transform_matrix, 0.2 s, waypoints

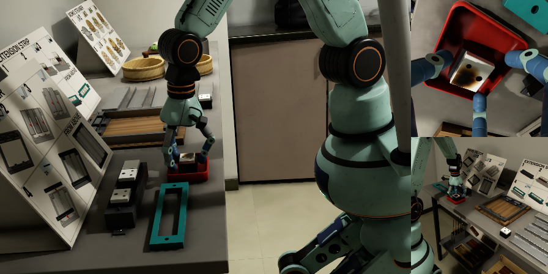R 377 163 38, 8 -1 -100, 100 1 8, 64, tips 0 -41 146, 34 20 146, -34 20 146. Base. Camera 272 1210 510, 4 -93 -38, -100 -1 -9
matrix: -0.006 0.997 0.076 0.377 1.000 0.006 -0.006 0.163 -0.006 0.076 -0.997 0.038; gripper: 0.064; thumb: 0.000 -0.041 0.146; index: 0.034 0.020 0.146; middle: -0.034 0.020 0.146
base: 0.000 0.000 0.000

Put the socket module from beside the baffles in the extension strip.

matrix: 0.003 0.998 0.070 0.376 1.000 -0.003 -0.004 0.159 -0.004 0.070 -0.998 0.055; gripper: 0.065; index: 0.035 0.020 0.146; middle: -0.035 0.020 0.146
